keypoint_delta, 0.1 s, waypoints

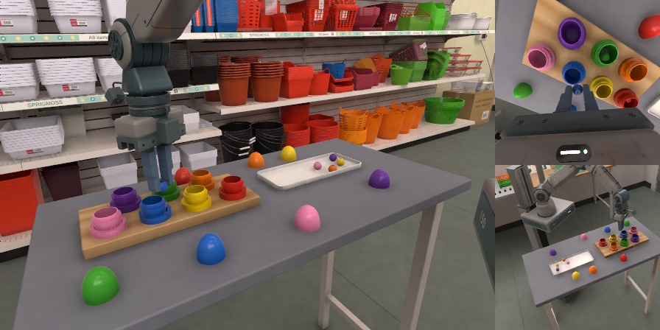R -161 211 485, 0 100 0, 46 0 89, 21. Base. Camera 304, -1 36 93, 100 4 0

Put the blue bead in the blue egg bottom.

R496499499502500505498500497 B500500500
